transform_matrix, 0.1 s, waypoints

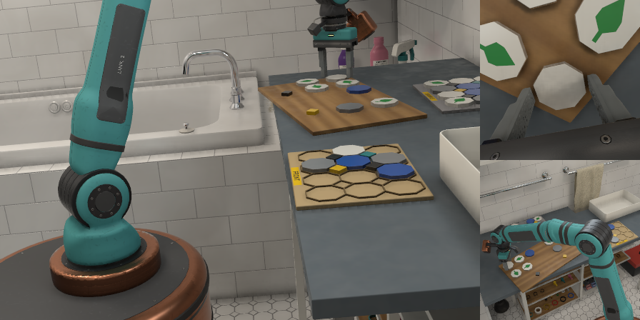R 761 176 30, 0 0 -100, -65 76 0, 65. Camera 16 -1504 415, 24 92 -32, 95 -29 -9
matrix: -0.760 -0.650 0.003 0.761 -0.650 0.760 -0.001 0.176 -0.002 -0.003 -1.000 0.030; gripper: 0.065

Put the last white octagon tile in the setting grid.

matrix: -0.760 -0.650 0.003 0.761 -0.650 0.760 -0.001 0.176 -0.002 -0.003 -1.000 0.025
